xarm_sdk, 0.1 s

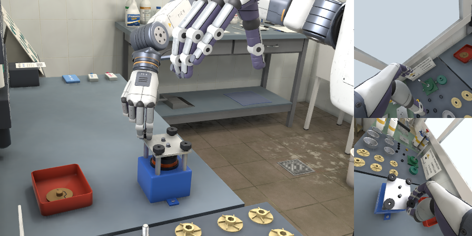R 547 -226 139, 0 0 -100, 47 88 0, 16, tips 16 32 124, 24 63 126, 6 62 125, -11 43 56, -22 42 51. L 573 116 390, 0 0 -100, -100 0 0, 96, tips 15 12 123, 21 -106 124, 4 -106 125, -13 -107 122, -28 -104 102. Base. Camera 819 528 505, -39 -84 -38, -92 39 6
right.set_servo_cartesian([547.3, -226.4, 138.7, 179.9, -0.1, 152.0])
right.set_gripper_position(143)
right.move_thumb(16.3, 31.7, 123.9)
right.move_index(24.1, 63.3, 125.6)
right.move_middle(5.8, 62.3, 125.4)
right.move_ring(-10.5, 42.7, 56.0)
right.move_little(-22.0, 41.9, 50.7)
left.set_servo_cartesian([572.9, 116.2, 390.3, 180.0, -0.1, -90.0])
left.set_gripper_position(850)
left.move_thumb(15.1, 12.0, 123.1)
left.move_index(21.1, -105.7, 124.2)
left.move_middle(4.0, -106.2, 125.3)
left.move_ring(-12.5, -106.9, 121.5)
left.move_little(-28.1, -104.4, 102.2)
base.move(0.0, 0.0, 0.0)

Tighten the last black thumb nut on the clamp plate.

right.set_servo_cartesian([546.5, -227.0, 138.6, 180.0, -0.1, 153.2])
right.set_gripper_position(10)
right.move_thumb(17.8, 44.2, 119.9)
right.move_index(22.6, 55.3, 123.1)
right.move_middle(5.8, 55.8, 122.9)
right.move_ring(-10.8, 43.0, 56.0)
right.move_little(-21.3, 41.1, 51.2)
left.set_servo_cartesian([572.1, 116.0, 390.7, 180.0, -0.1, -90.0])
base.move(0.0, -0.1, 0.0)
